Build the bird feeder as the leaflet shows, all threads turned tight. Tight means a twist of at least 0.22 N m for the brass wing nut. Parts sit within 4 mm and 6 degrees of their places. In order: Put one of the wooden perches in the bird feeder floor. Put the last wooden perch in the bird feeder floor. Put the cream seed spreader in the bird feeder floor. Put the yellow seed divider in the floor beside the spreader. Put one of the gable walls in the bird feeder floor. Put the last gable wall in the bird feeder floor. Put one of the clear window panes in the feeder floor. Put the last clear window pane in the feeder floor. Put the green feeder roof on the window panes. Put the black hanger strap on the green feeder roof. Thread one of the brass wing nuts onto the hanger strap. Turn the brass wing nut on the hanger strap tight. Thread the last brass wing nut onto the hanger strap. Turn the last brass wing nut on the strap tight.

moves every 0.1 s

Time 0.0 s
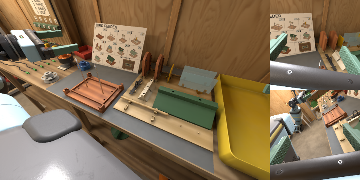C544 R569537280409512540542538583110e607592213 L441533346567510574572517433110e375591274 E534543

hold
hold
R498500502500500499500
R496501505500499497500
R493503509500498495500e505490504
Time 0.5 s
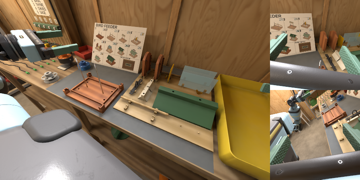C544 R567537281409515539542536583110e607591214 L441533346567510574572517433110e375591274 E534543

R490504511500497493500e508485504
R489505513500497491500e509482506
R489508516499498489500e509480507
R489511517499498487500e510477507
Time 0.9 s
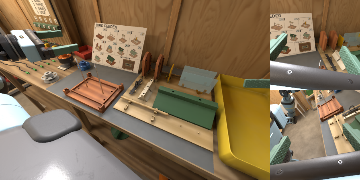C544 R562540287411528535543531585110e610584217 L441533346567510574572517433110e375591274 E534543

R490513518499497486500e510474506
R493516519499497485500e510472506
R497518519499498484500e510470505
R501501500500500500500
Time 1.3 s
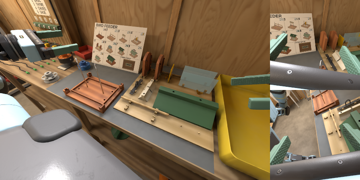C544 R560543292414539533544526586110e614576219 L441533346567510574572517433110e376591274 E534543

hold
hold
hold
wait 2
B499502501
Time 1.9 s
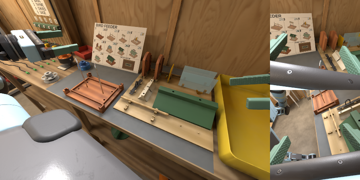C544 R560544292414540532544526586110e613576220 L441533346567510574572517433110e375591274 E534543

B498507502
B496512504
B494517506
B492522507
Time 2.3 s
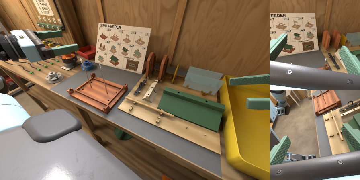C544 R560544292414539532544526586110e614576219 L441533346567510574572517433110e376591274 E534543

B491526508
B490530510
B489532511
B488534511
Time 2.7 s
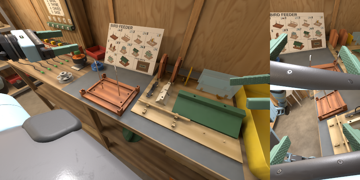C544 R560544292414539532544526586110e615576218 L441533346567510574572517433110e377591274 E534543

R500499499 B487535511
B487536512
B487536512
B488535512
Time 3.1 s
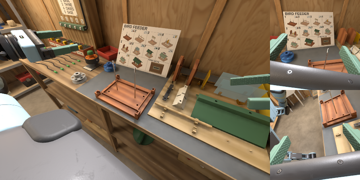C544 R560544292414539532544526586110e615576218 L441533346567510574572517433110e378591274 E534543

B489532511
B490530510
B490527508
B492523507
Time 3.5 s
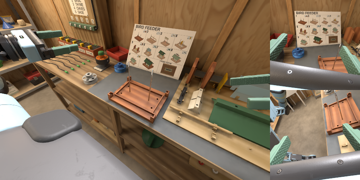C544 R560544292414539532544526586110e613576219 L441533346567510574572517433110e375591274 E534543

B494518506
B495513505
R502501500 B497508503
hold
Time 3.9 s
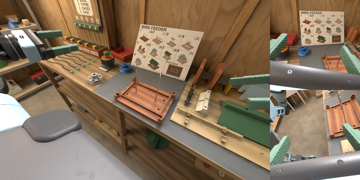C544 R560544292414540532544526586110e614576219 L441533346567510574572517432110e376591274 E534543

hold
hold
hold
hold
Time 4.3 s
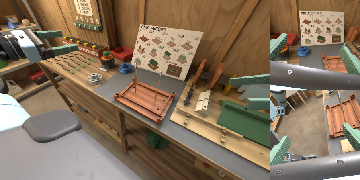C544 R560544292414539532544526586110e613576219 L441533346567510574572517433110e375591274 E534543

hold
hold
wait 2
R499501501500500499500
R498503503500499497500e502494501
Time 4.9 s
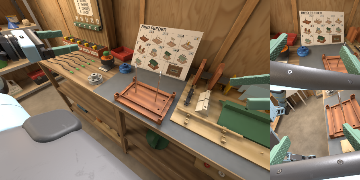C544 R560544292414540532544526586110e613576220 L441533346567510574572517433110e375591274 E534543

R497506505500498495500e505488500
R496508507500498493500e506485500
R497511508500499492500e507482500
R499513509499499491500e507481499
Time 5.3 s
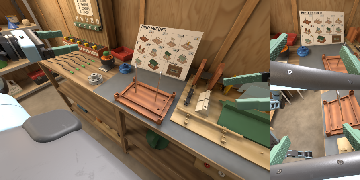C544 R558548295418548530544521587110e616569220 L441533346567510574572517433110e375591274 E534543

R502516509499499489500e508477498
R505518509499499488500e508474497
R510520509499500488500e508473496
R515521509499500487500e508472494
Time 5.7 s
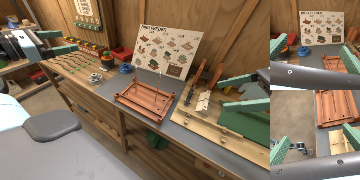C544 R561555299427562528546515587110e619559219 L441533346567510574572517433110e375592274 E534543

R519521508499501487500e507473494
R523520506499501488500e506474493
R527519505499502489500e506475490
R529517503499503489500e505477490
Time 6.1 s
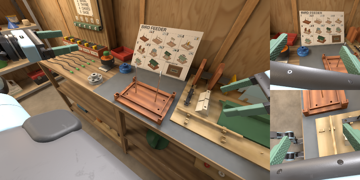C544 R570564302439574528550508586110e622547216 L441533346567510574572517433110e375591274 E534543

R529515501499503490500e504480491
R527513500499502491500e503482491
R524510499500502493500e503485491
R520506499500502494500e502489493
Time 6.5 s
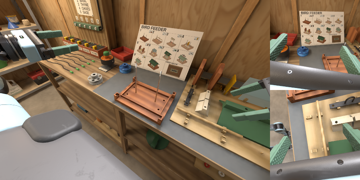C544 R581570302450581529553502585110e623540212 L441533346567510574572517433110e375591274 E534543

R515505499e501493496
R508502500500501498500
R503501500
hold
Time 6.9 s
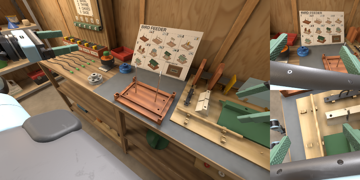C544 R586571302454584530555500584110e624538210 L441533346567510574572517433110e375591274 E534543

hold
R497510502500500500474 L488500499500496500500
R494520504500500500460 L475500498500492500500
R491529505500500500460 L462500496500489500500
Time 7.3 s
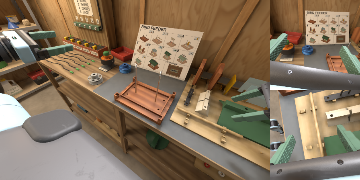C544 R585577303454584530555500584080e623540211 L434533345561510579577517438110e376593272 E534543

R489532506500501500460 L453500495500486500500
R491529505500501499460 L450501492500485500500
R494521504500500500463 L453500490500485500500
R496511502 L462500492500488500500
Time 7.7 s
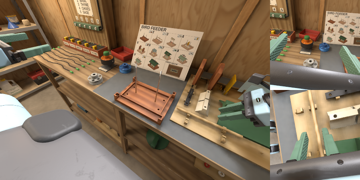C544 R581588305454584530555500583023e623545213 L413533341542510590588517457110e377598265 E534543

R499503501500500500500 L474500494500492500500
L487500497500496500500
hold
hold
hold
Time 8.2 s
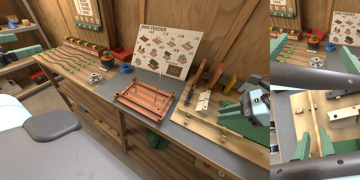C544 R581588305455584530555500583022e623545213 L408533340538510592591517461110e378599263 E534543

hold
R498507502 L500500500
R495515504
R493522505
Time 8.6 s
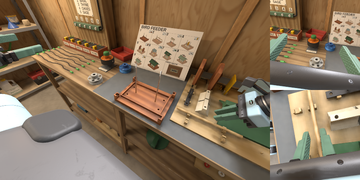C544 R580593306455584530555500583022e622547214 L408533340538510592591517461110e378599263 E534543

R493523506e497507507
R493522505
R493519504
R494516504
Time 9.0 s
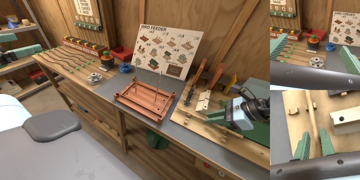C544 R577601308455584530555500583022e621550217 L408532340538510592591517461110e378599263 E534543

R496513504
R498508502
hold
hold
R500500499500500500478
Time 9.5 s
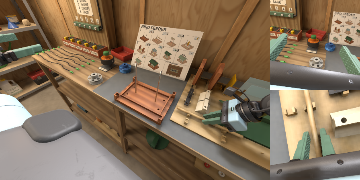C544 R576604309455584530555500583022e620552218 L408532340538510592591517461110e378599263 E534543

hold
R500500500
hold
hold
hold
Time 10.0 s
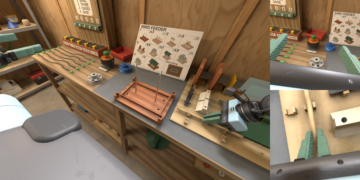C544 R576604309455584530555500583011e620552218 L408532340538510592591517461110e378599263 E534543

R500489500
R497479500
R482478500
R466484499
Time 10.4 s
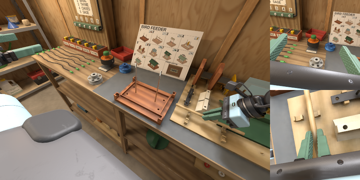C544 R570597309455584530555500583011e620549219 L408532340538510592591517461110e378599263 E534543

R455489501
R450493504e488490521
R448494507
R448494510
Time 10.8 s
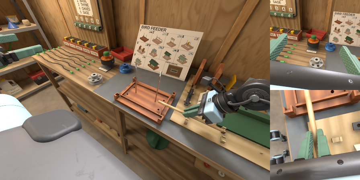C544 R549594311455584530555500583011e615545227 L408533340538510592591517461110e378599263 E534543

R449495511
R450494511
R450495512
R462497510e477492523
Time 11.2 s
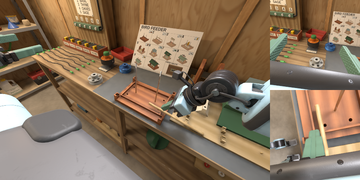C544 R527592316455584530555500583000e605543240 L408533340538510592591517461110e378599263 E534543

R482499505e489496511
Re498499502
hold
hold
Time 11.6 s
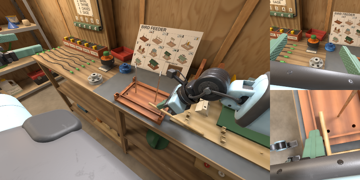C544 R525591316455584530555500583000e602541243 L408533340538510592591517461110e378599263 E534543

hold
hold
R508499497501500501510
R517499494502500502512
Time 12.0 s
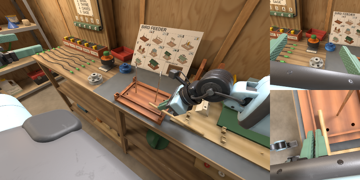C544 R528591316454583531555500583011e603542242 L408533340538510592591517461110e378599263 E534543

R526498490502499504500
R531497488503499505507
R532497488503499505500
R531497489503499505503
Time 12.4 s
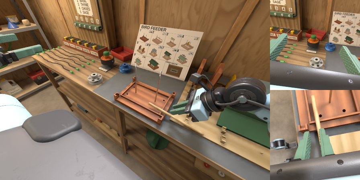C544 R541590311448578534554500584022e613546231 L408533340538510592591517461110e378599263 E534543

R525498491502499504500
R517499494501500502500
R508499497501500501500
hold
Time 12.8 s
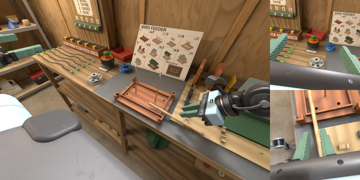C544 R547590308445576535554500584022e617548224 L408533340538510592591517461110e378599263 E534543

hold
hold
R496509503499500500500
R493518505
R490523506499501500500e494506509
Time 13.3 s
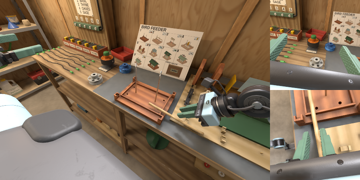C544 R545593310445576534554500584022e616550225 L408533340538510592591517461110e378599263 E534543

R491523507
R492520506
R493517504
R496509503
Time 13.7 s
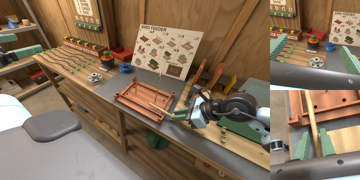C544 R542602312445576535555501584022e614554229 L408533340538510592591517461110e378599263 E534543

hold
hold
R500500499500500500478
hold
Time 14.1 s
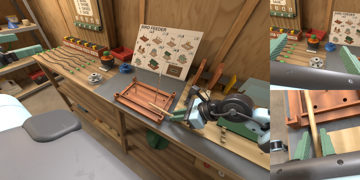C544 R541603312446576535555501584021e613554229 L408533340538510592591517461110e378599263 E534543

hold
hold
hold
hold
R500489500
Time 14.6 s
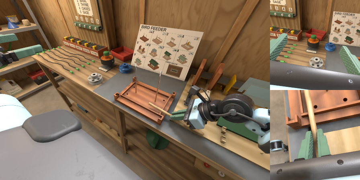C544 R541603312446576535555501584011e613554229 L408533340538510592591517461110e378599263 E534543

R497478500
R484473502499500499500
R468475505
R456482510499500498500
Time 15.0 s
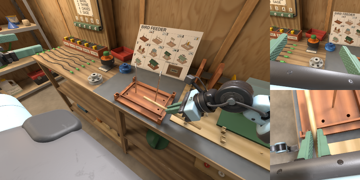C544 R532592314446577534555501584011e611548233 L408533340538510592591517461110e378599263 E534543

R452491514499500497500
R451497518498500496500e462485536
R452501520498500496500
R455506520498500496500
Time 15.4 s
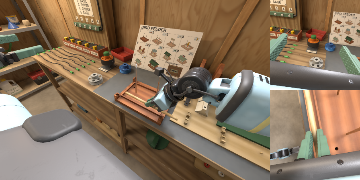C544 R511592322451581531554501584011e595543248 L408533341538510592591517461110e378599263 E534543

R461511519498500497500
R470510515499501498500
R480509510500501498500
R490505505500500499500
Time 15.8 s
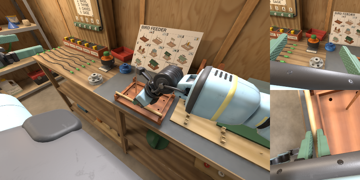C544 R499596327454584530555500584011e580544257 L408533341538510592591517461110e378599263 E534543

hold
hold
hold
hold
R501502500
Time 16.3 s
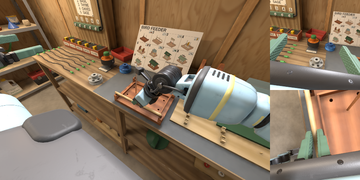C544 R499596327454584530555500584011e579544257 L408533341538510592591517461110e378599263 E534543

R502504500501500500500
R503506501501500501500
R502505501
R501505500
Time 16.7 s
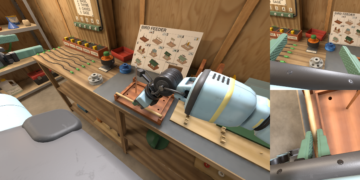C544 R500598328453583531555500584011e580546257 L408533341538510592591517461110e378599263 E534543

R500505500
R500505500
R500505500
R500505500
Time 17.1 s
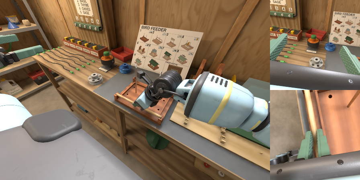C544 R500600328453583531555500584011e580547257 L408533341538510592591517461110e378599263 E534543

R500505500
R500505500
R500504500
R500500500
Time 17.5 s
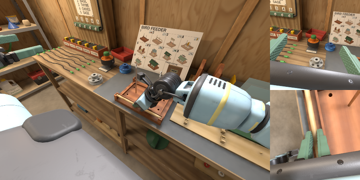C544 R500602328453583531555500584011e580548257 L408533341538510592591517461110e378599263 E534543

hold
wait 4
R500500500500500500511
hold
hold
